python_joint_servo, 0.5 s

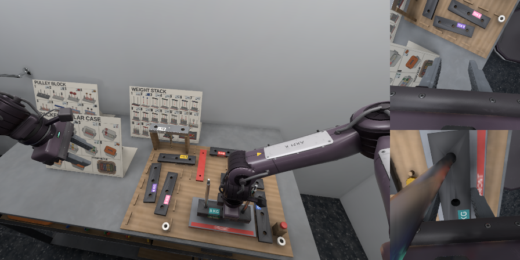R joints 92 34 -127 114 -56 -18 89, 375 -145 99, 8 -2 -100, -97 22 -8, 50. L joints 127 76 -118 113 -73 19 47, 469 294 357, 21 -32 -92, -97 -15 -17, 45. Torso joints 835. Base. Camera 139 -5 760, 71 -5 -70, -7 -100 0
right.servo_j([1.602, 0.588, -2.217, 1.996, -0.978, -0.308, 1.554])
right.gripper.move(0.050)
left.servo_j([2.223, 1.333, -2.052, 1.977, -1.271, 0.324, 0.819])
left.gripper.move(0.045)
torso.move(0.835)
base.move(0.000, 0.000, 0.000)

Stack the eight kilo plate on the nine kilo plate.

right.servo_j([1.599, 0.585, -2.217, 1.993, -0.977, -0.316, 1.554])
right.gripper.move(0.065)
left.servo_j([2.222, 1.331, -2.053, 1.975, -1.270, 0.324, 0.818])
